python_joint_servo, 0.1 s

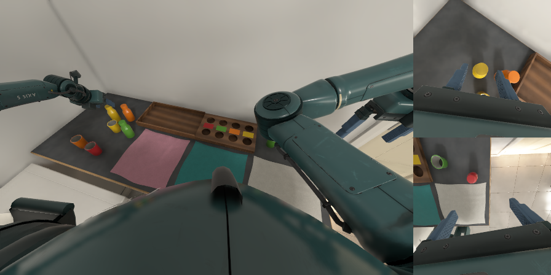R joints 77 -23 62 112 93 115 95, 378 -391 246, 0 0 -100, 0 -100 0, 110. L joints 97 67 -121 71 -91 33 -161, 585 545 111, 57 10 -81, 18 -98 0, 59. Torso joints 504. Base. Head 6 52. Camera 104 8 531, 62 6 -78, 10 -99 0
right.servo_j([1.342, -0.410, 1.086, 1.961, 1.626, 2.010, 1.655])
right.gripper.move(0.110)
left.servo_j([1.690, 1.171, -2.110, 1.236, -1.580, 0.583, -2.805])
left.gripper.move(0.059)
torso.move(0.504)
base.move(0.000, 0.000, 0.000)
head.move(0.101, 0.901)

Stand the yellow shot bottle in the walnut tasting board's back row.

left.servo_j([1.670, 1.157, -2.112, 1.220, -1.582, 0.567, -2.790])
